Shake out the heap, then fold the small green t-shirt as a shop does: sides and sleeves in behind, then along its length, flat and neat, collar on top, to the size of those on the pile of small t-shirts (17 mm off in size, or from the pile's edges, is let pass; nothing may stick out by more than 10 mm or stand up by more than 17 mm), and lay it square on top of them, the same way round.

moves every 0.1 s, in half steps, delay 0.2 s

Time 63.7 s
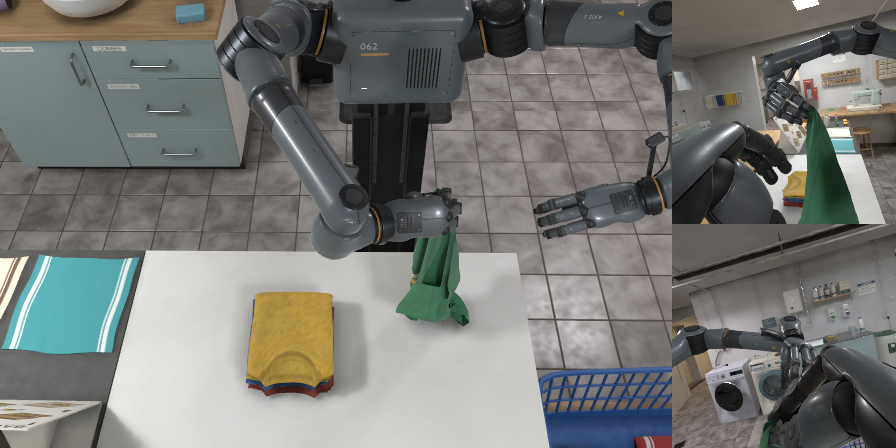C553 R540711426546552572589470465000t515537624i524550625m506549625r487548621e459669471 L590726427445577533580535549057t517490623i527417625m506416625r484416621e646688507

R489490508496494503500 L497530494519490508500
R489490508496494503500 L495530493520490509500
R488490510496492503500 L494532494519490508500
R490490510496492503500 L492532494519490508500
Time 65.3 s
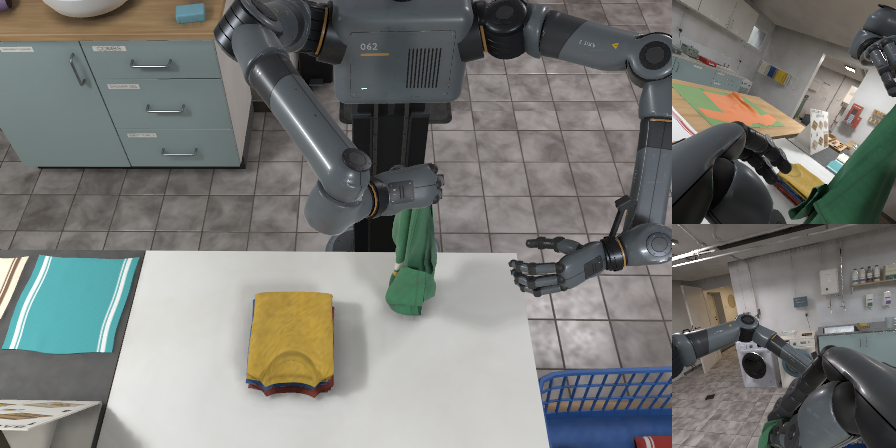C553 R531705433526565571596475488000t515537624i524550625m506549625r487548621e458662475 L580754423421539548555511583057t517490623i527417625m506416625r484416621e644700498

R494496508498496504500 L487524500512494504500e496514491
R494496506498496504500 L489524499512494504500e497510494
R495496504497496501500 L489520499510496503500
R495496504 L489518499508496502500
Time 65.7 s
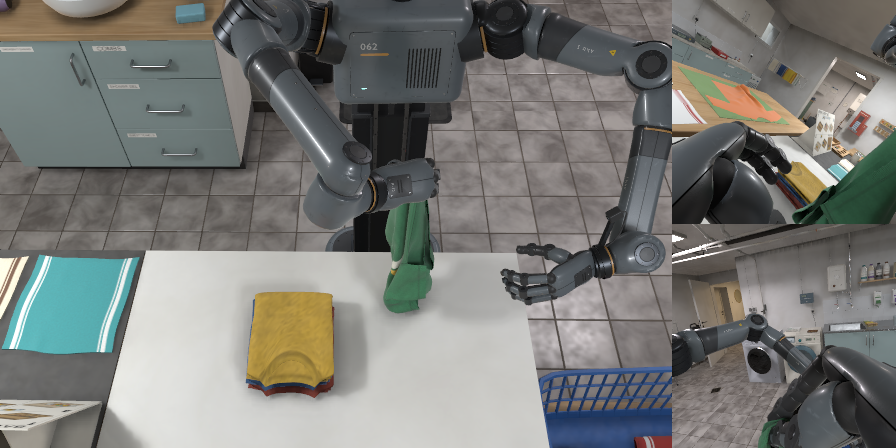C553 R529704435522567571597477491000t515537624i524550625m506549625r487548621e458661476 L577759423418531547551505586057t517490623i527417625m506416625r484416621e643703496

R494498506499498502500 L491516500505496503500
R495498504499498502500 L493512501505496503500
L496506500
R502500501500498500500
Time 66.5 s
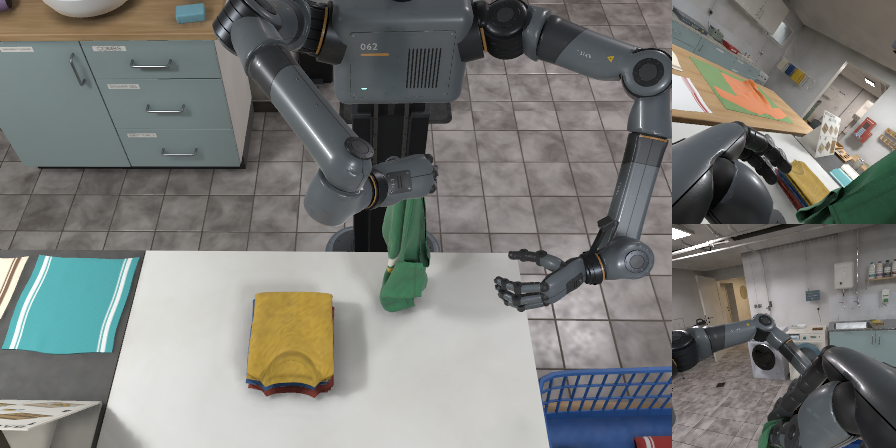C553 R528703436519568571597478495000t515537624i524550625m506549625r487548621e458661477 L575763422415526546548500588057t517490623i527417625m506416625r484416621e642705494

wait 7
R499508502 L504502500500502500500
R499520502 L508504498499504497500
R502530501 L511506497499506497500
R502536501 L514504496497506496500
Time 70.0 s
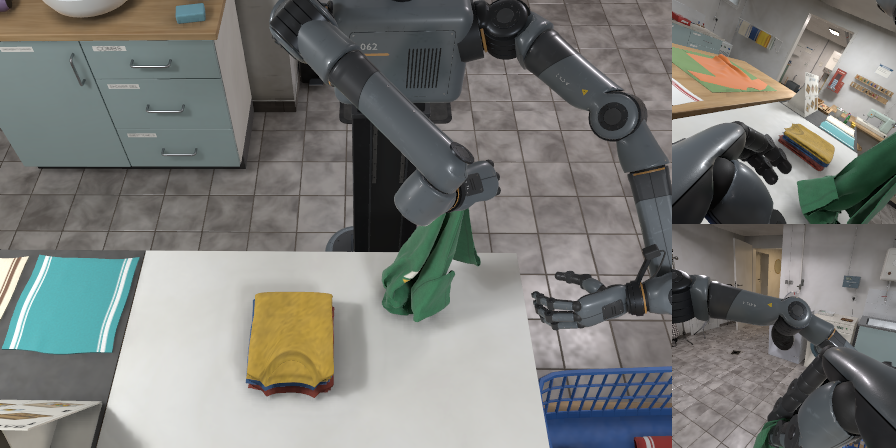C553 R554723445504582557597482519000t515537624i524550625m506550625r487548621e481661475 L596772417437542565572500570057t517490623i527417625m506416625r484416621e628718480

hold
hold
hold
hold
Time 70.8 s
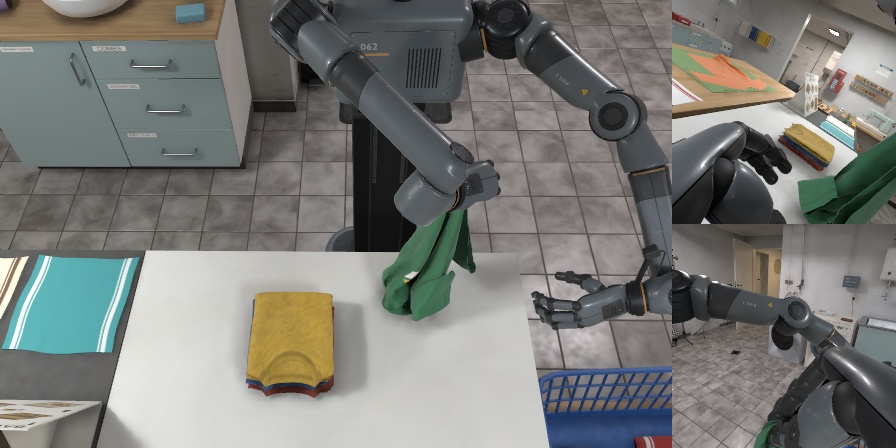C553 R554723445504582558597482519000t515537624i524550625m506550625r487548621e481661475 L596772417437542565572500570057t517490623i527417625m506416625r484416621e628718480

hold
hold
hold
hold
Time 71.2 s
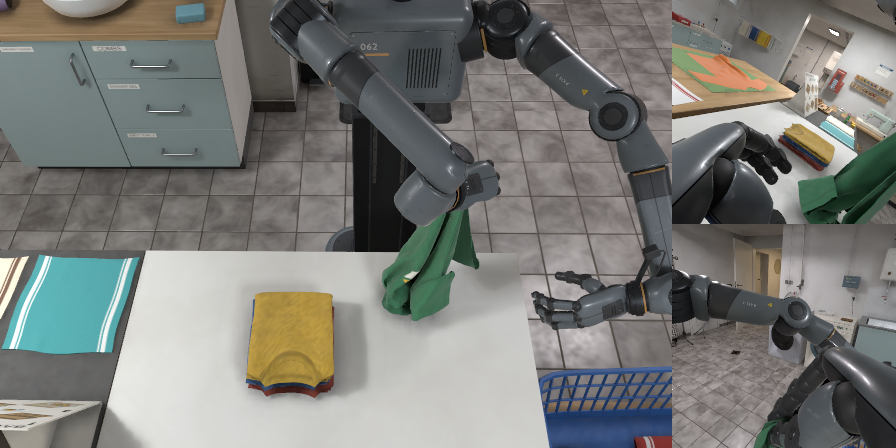C553 R554723445504582558597482519000t515537624i524550625m506550625r487548621e481661475 L596772417437542565572500570057t517490623i527417625m506416625r484416621e628718480

hold
hold
hold
hold
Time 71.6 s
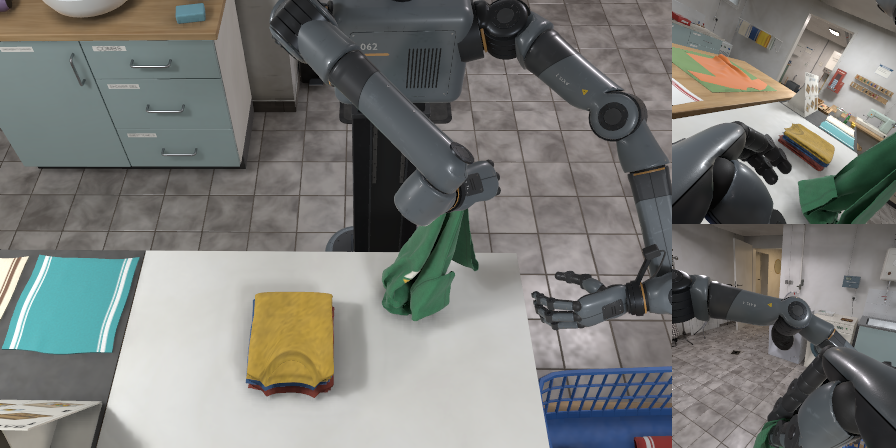C553 R554723445504582558597482519000t515537624i524550625m506550625r487548621e481661475 L596772417437542565572500570057t517490623i527417625m506416625r484416621e628718480

hold
hold
hold
hold
hold
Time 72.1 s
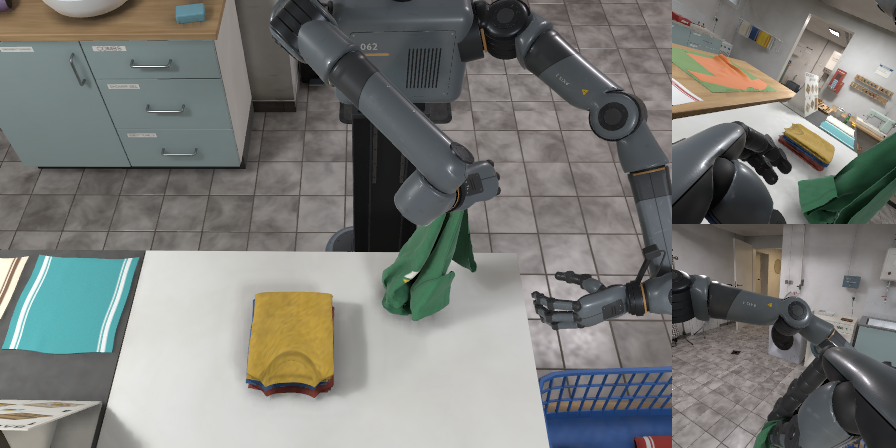C553 R554723445504582558597482519000t515537624i524550625m506550625r487548621e481661475 L596772417437542565572500570057t517490623i527417625m506416625r484416621e628718480

hold
hold
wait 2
L493504505t500499500i500501500m500501500r500501500
L485508510501500503500t500496500i500502500r500503500
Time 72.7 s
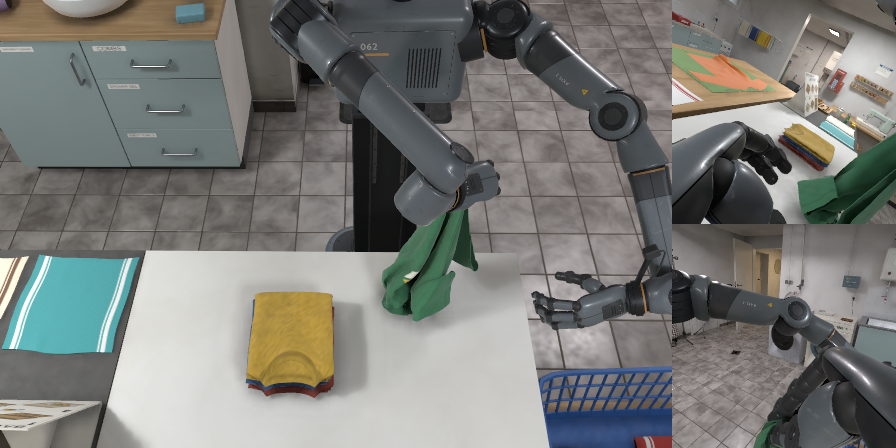C553 R554723445504582558597482519000t515537624i524550625m506550625r487548621e481661475 L596772417437542565572500570057t517490623i527417625m506416625r484416621e628718480

L479512514t500488499i500506500m500504499
L474516518502500501500t500496500i500502500m500502500
L468518522504500502500t500502500m500501500
L464522526503500504500
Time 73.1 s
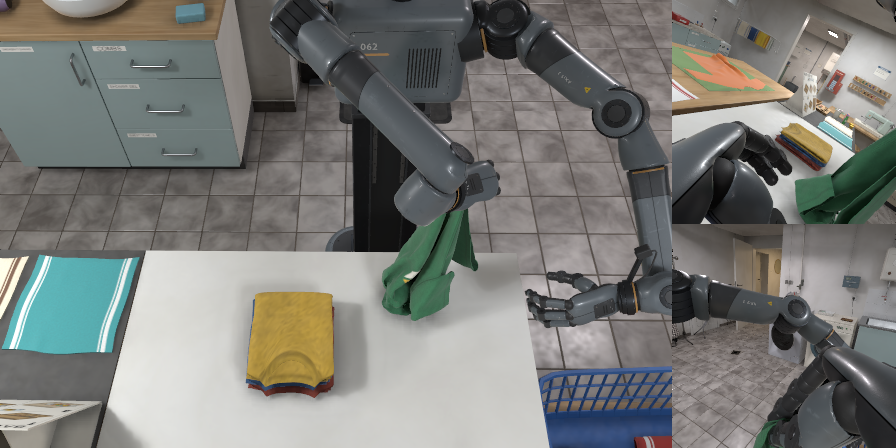C553 R554723445504582558597482519000t515537624i524550625m506550625r487548621e481661475 L592774419436541565572500570048t517483623i527420625m506419624r484418621e629717481

L462524529503500504500
L463522530504500502500
L463520530504500502500
L463520530503498504500
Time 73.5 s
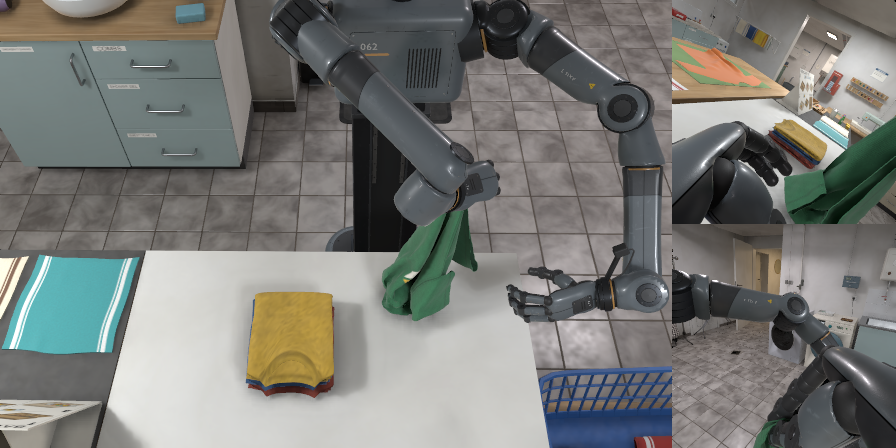C553 R554723445504582558597482519000t515537624i524550625m506550625r487548621e481661475 L584779425436538566572500570052t517487623i527420625m506419625r484419621e632716483

L463522530503498504500
L465522531504500502500
L465520531
L464518533
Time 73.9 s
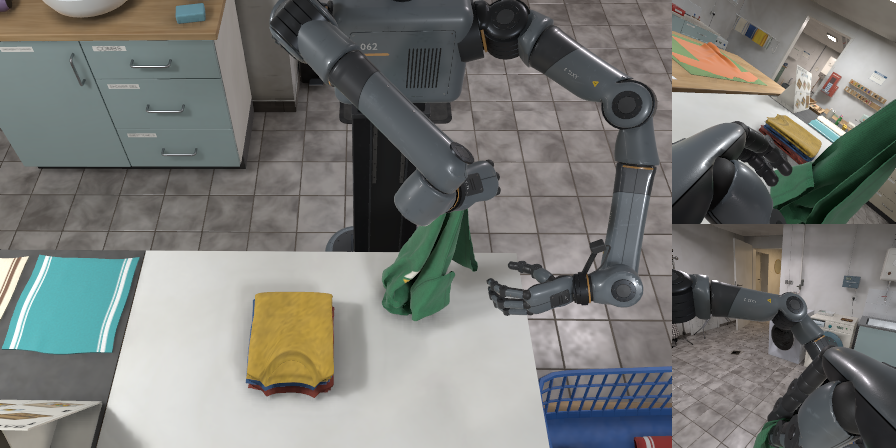C553 R554723445504582558597482519000t515537624i524550625m506550625r487548621e481661475 L576783432434535567571500570052t517487623i527420625m506419625r484419621e634716486

L465518536e506494506
L465518536
L470516531
L477514526
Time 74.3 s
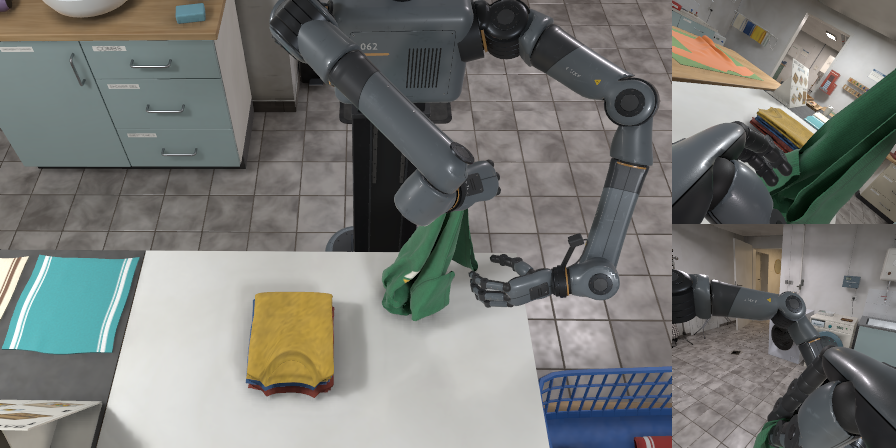C553 R554723445504582558597482519000t515537624i524550625m506550625r487548621e481661475 L568787440435535567572500570052t517487623i527420625m506419625r484419621e636716487

L482510520
L485506515
L491502509
hold
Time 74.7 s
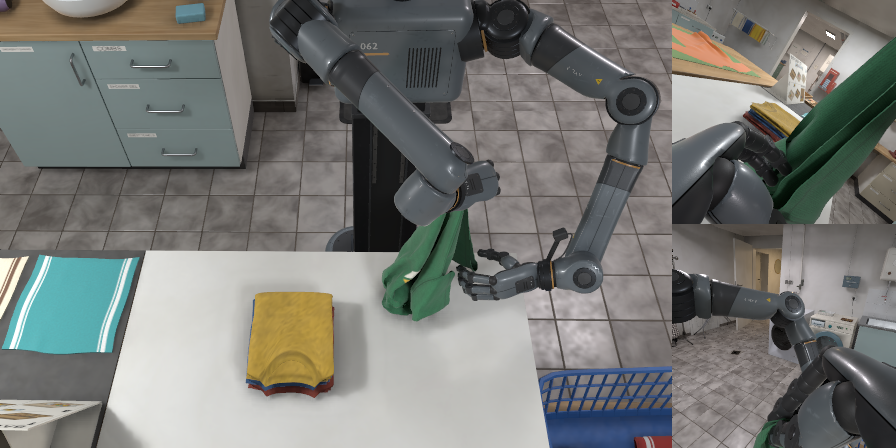C553 R554723445504582558597482519000t515537624i524550625m506550625r487548621e481661475 L564790445435535567572500570052t517487623i527420625m506419625r484419621e637716489

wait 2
Lt500495500i500505500m500505500r500505500
hold
Li500505500m500505500r500505500
Lt500496500i500505500m500505500r500505500
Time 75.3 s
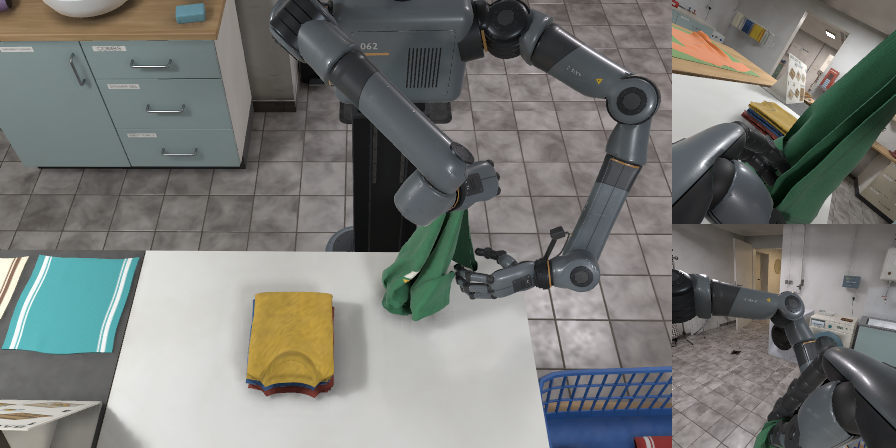C553 R554723445504582558597482519000t515537624i524550625m506550625r487548621e481661475 L563790445435535567572500570051t517487623i527420625m506420625r484419621e637716489

Lt500496500i500505500m500505500r500505500
Li500505500m500505500r500505500
Lt500496500i500505500m500505500r500505500
Lt500496500i500505500m500505500r500505500
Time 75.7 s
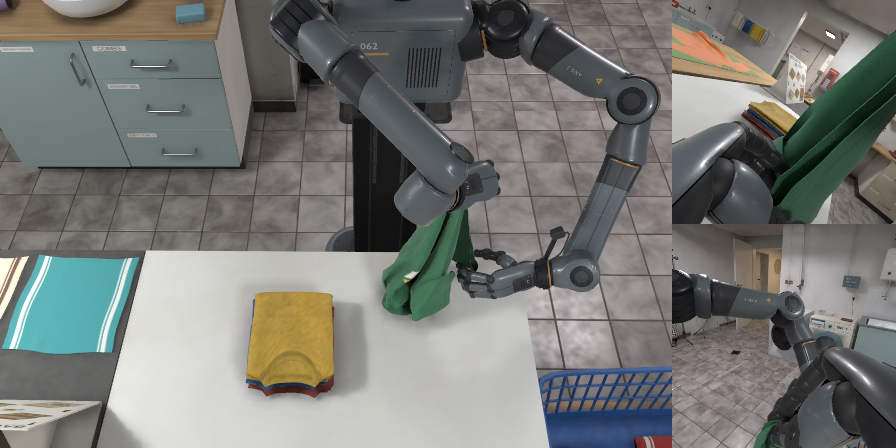C553 R554723445504582557597482519000t515537624i524550625m506550625r487548621e481661475 L563790445435535567572500570038t517481623i526427625m506427625r485426621e637716489

Li500505500m500505500r500505500
Lt500496500i500505500m500505500r500505500
Lt500496500i500505500m500505500r500505500
Lt500496500i500505500m500505500r500505500
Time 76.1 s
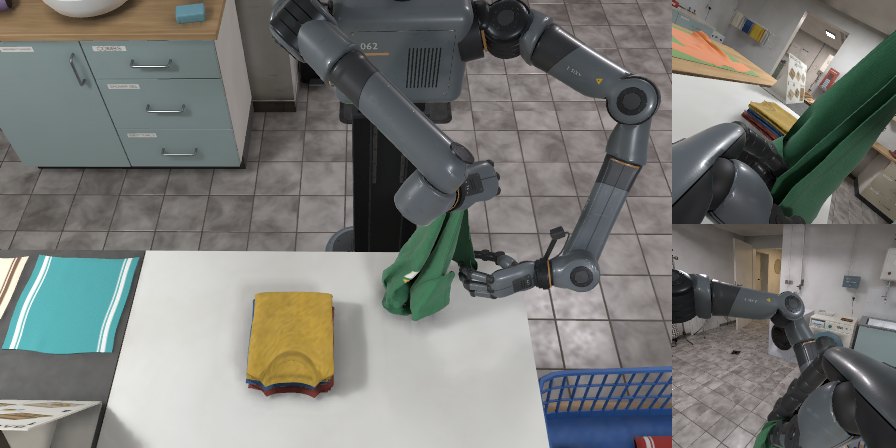C553 R554723445504582557597482519000t515537624i524550625m506550625r487548621e481661475 L563790445435535567572500570028t517477623i525433625m506433625r486432621e637716489

Lt500496500i500505500m500505500r500505500
Lt499496500i500505500m500505500r500505500
Lt499495500i499505500m500505500r500505500
Lt500495500i499506500m500505500r500505500
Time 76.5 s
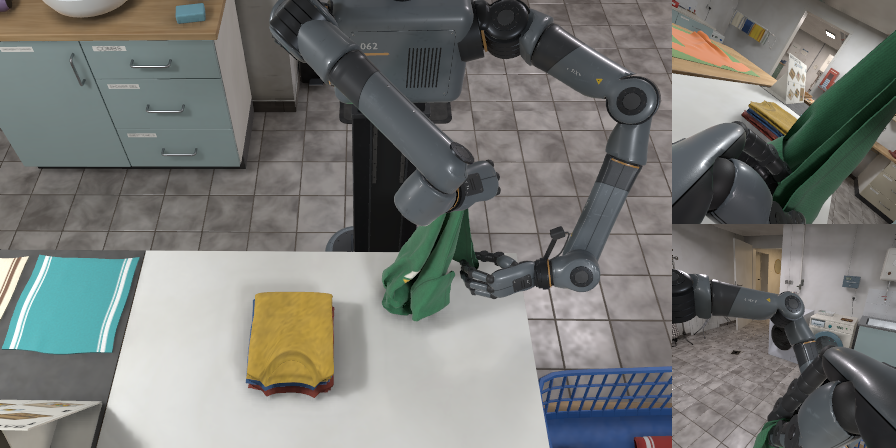C553 R554723445504582558597482519000t515537624i524550625m506550625r487548621e481661475 L563790445435535567572500570018t517473624i525439625m506439625r486438621e637716489

Lt500495500i499506500m500505500r500506500
Lt500495500i499506500m500506500r500506500
Lt500495500i499506499m500506500r501506500
Lt500495500i499506499m500506500r501506500
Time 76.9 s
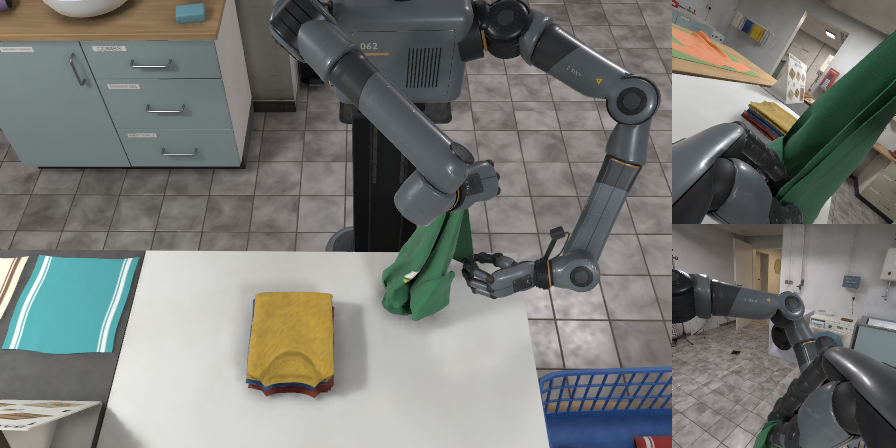C553 R554723445504582557597482519000t515537624i524550625m506550625r487548621e481661475 L563790445435535567572500570006t517467624i524445625m506445625r487444621e637716489

Lt500495500
Lt500493500m500504499
Lt501490497i500505498m500505498
Lt503474490i499514494m500509495
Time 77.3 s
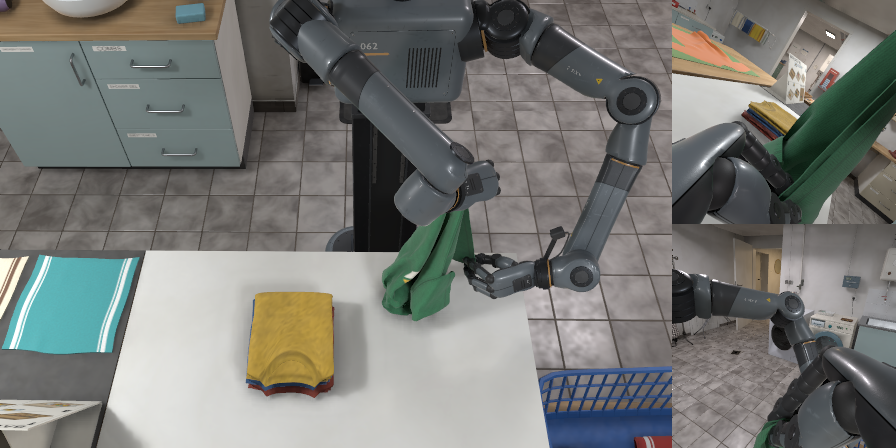C553 R554723445504582558597482519000t515537624i524550625m506550625r487548621e481661475 L563790445435535567572500570000t516465624i524450625m506450626r487451621e637716489

Lt506461481i498521490m500513493
Lt507457478i498523488m500513492
Lt507458478i498522488
L499502502
hold
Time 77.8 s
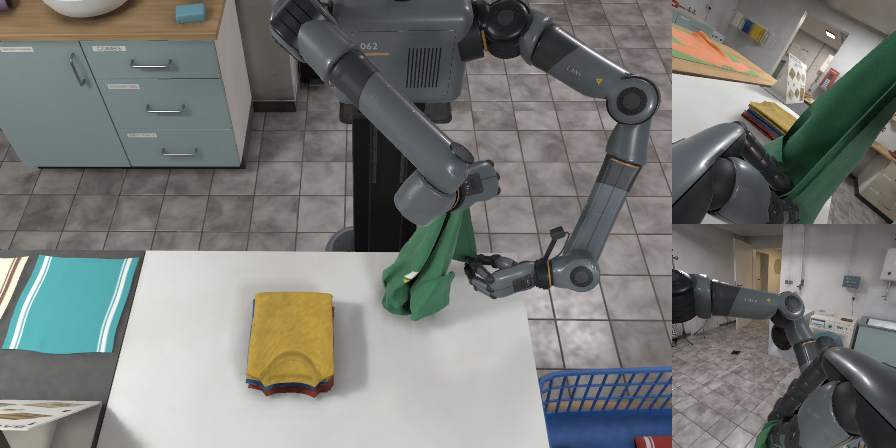C553 R554723445504582557597482519000t515537624i524550625m506550625r487548621e481661475 L563790445435535567572500570000t515463624i524452624m506451625r487452621e637716489

hold
hold
L499500502
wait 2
L499500502
hold
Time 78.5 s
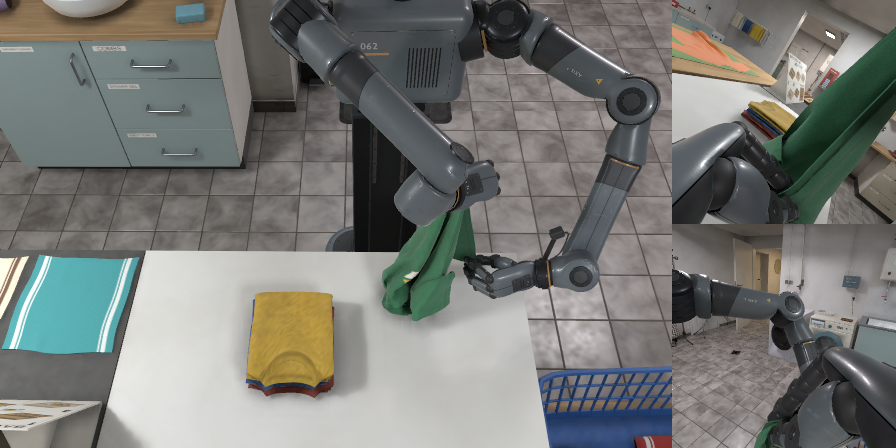C553 R554723445504582557597482519000t515537624i524550625m506550625r487548621e481661475 L563790446435535567572500570000t515462624i524451624m506451625r487452621e637716489

hold
hold
L499500502
hold
L497500501
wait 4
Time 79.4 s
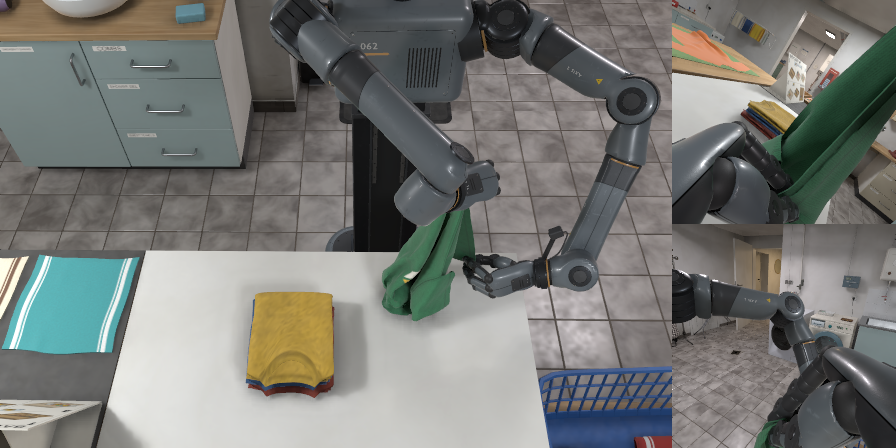C553 R554723445504582557597482519000t515537624i524550625m506550625r487548621e481661475 L562791446435535567572500570000t515462624i524451624m506451625r487452621e637716489

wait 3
Re489508494
Re480512491
R498498499e477510492 L500498500
R494496499498504499500 L503494499497498501500
R488494496495506497500 L505490498494496499500
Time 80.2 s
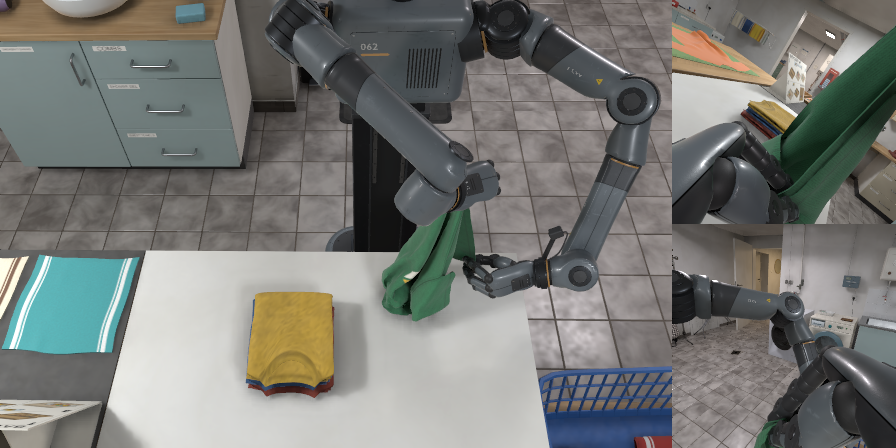C553 R554723445504582557597482519000t515537624i524550625m506550626r487548621e479662474 L562791446435535567572500570000t515462624i524451624m506451625r487452621e637717489

R488492498493508496500 L506486497492494498500
R486490497494508494500 L507482495491494500500
R482492495496510495500 L507480495489494499500
R481492492493512496500 L506478492488494498500
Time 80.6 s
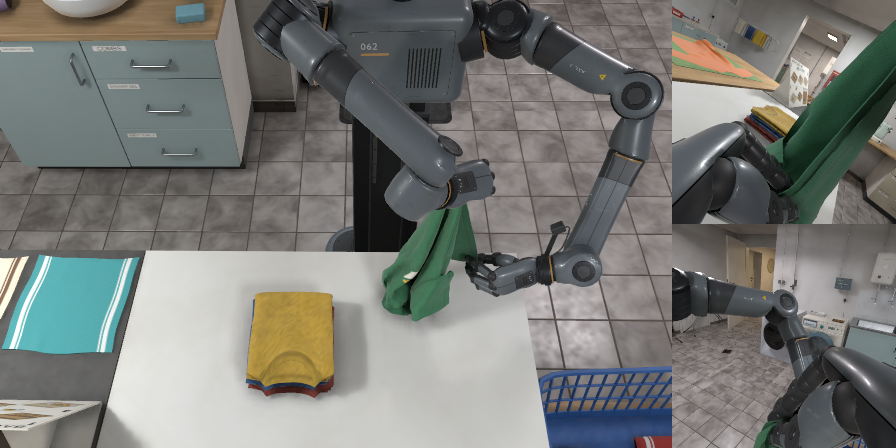C553 R552722444509584554597480515000t515537624i524550625m506550626r487548621e474660475 L563788445433538563569503572000t515462624i524451624m506451625r487452621e639715491

R479490493491512495500 L507476490488492498500
R479488493490514493500 L509472491488492498500
R477488492490516493500 L511470492486490497500
R475488491490516493500m500486492 L511468492483490498500
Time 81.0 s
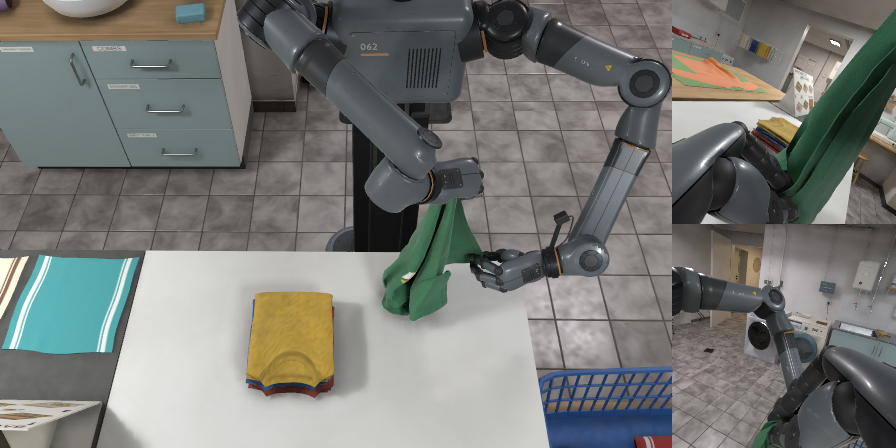C553 R548720442517586549597477507000t515537624i524550625m506550626r487548621e468657478 L565784443430544556565508575000t515462624i524451624m506451625r487452621e642711495

R473488490489516492500 L510466490483490498500
R473488490489518492500 L511464488481488497500
R472488489490520490500 L511462488481488497500
R472488489488520489500 L510462490481488497500
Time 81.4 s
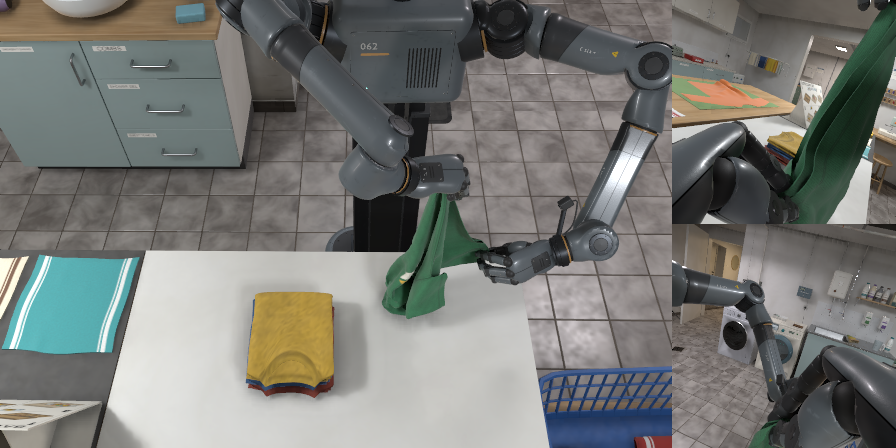C553 R543718439528588539596471497000t515537624i524550625m506550626r487548621e459653482 L567777440427552544560517578000t515462624i524451624m506451625r487452621e646707501

R473490490487520491500 L509460491481488497500
R473490490489520492500 L509460491481488497500
R475490491489520492500 L508460489479488498500
R476490490487520491500 L508460489479488498500
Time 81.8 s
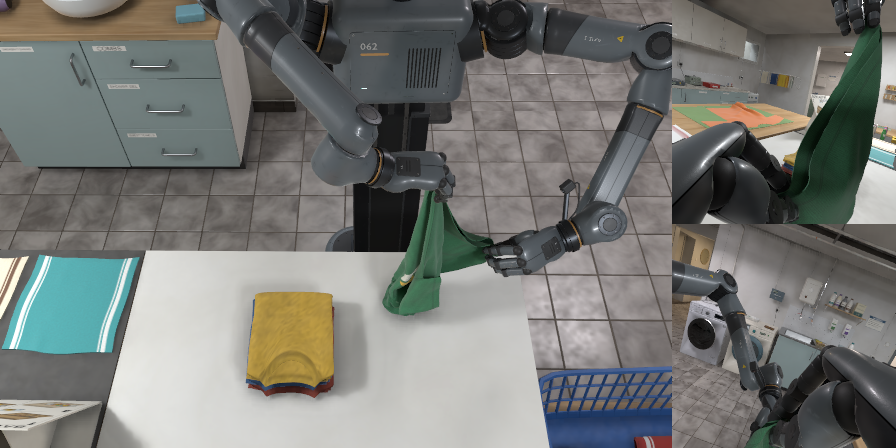C553 R538715437539588525592463485000t515537624i524550625m506550626r487548621e449651489 L569768437425560529553527580000t515462624i524451624m506451625r487452621e649702508

R476488490487520491500 L508460489481488497500
R476488490487520491500 L507462488481488497500
R476490490487520491500 L506462489481488497500
R476492490488520489500 L506460489481488497500
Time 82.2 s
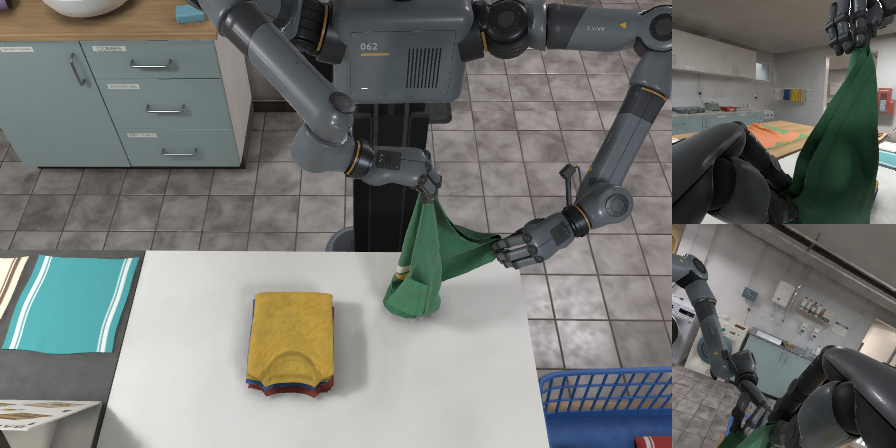C553 R533713434548587510586455475000t515537624i524550625m506550626r487548621e440650495 L571760434425565513546538580000t515462624i524451624m506451625r487452621e651698515

R478490490490520490500 L506460489479488498500
R478490490489520492500 L506460489479488498500
R479492489487520491500 L506460489481488497500
R479494489487518491500 L506460489481488497500
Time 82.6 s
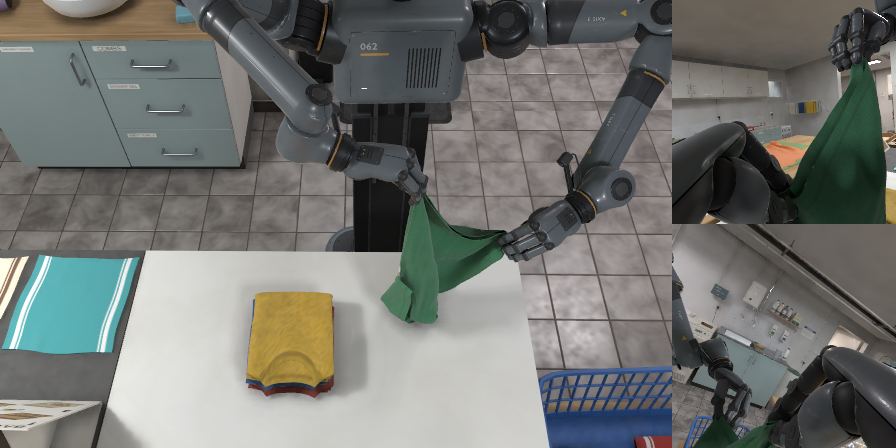C553 R528711431555583495578447467000t515537624i524550625m506550626r487548621e432652501 L572752431426567496540549577000t515462624i524451624m506451625r487452621e652694521

R479494489487520491500 L504460488480488496500
R481492490487520491500 L502460488480488496500
R482492491488520489500 L503460490480488499500
R482494491488520489500 L503458490480488499500
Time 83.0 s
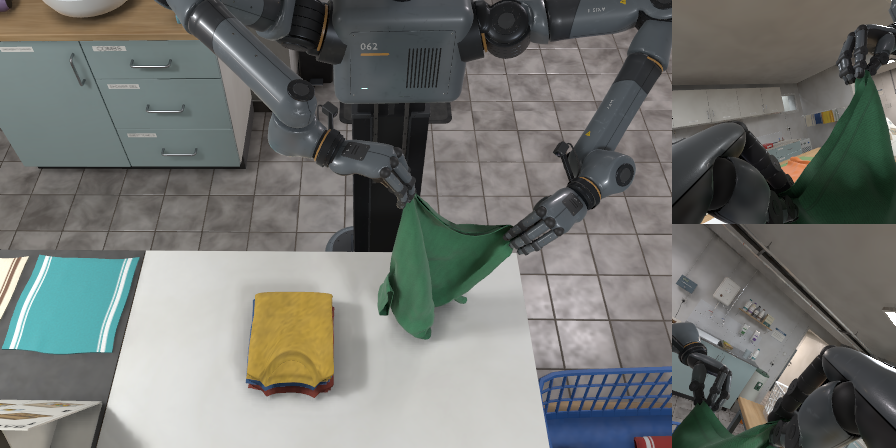C553 R523709427559578478568438461000t515537624i524550625m506550626r487548621e424657506 L574743427429567479535559573000t515462624i524451624m506451625r487452621e652690527

R482494488487520491500 L504458488480488496500
R483494489489518492500 L501460489480488496500
R485494490490518490500 L501462489481488497500
R487496491490516490500 L500464491484490496500
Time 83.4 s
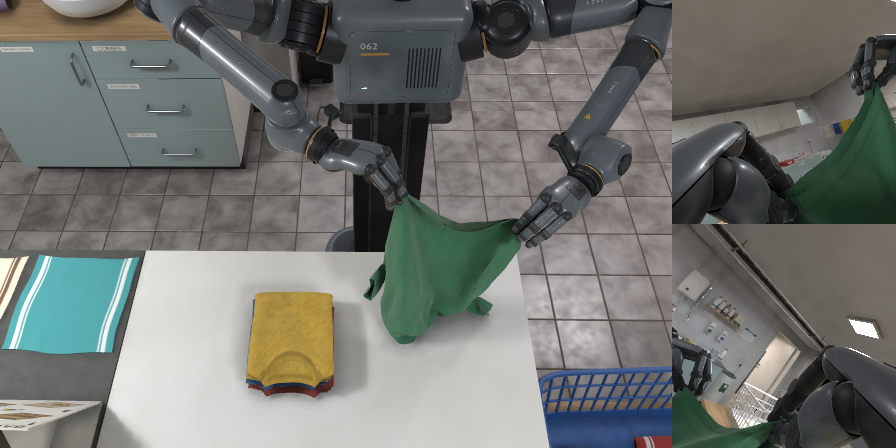C553 R519707424559571462557430458000t515537624i524550625m506550626r487548621e416665509 L575734424433564463530569566000t515462624i524451624m506451625r487452621e651687530

R489498492490514493500 L500468491486492497500
R489496494491512495500 L499474493488492498500
R489496494492512494500 L501476494489492499500
R490498493492512494500e479566500 L501472494488492498500
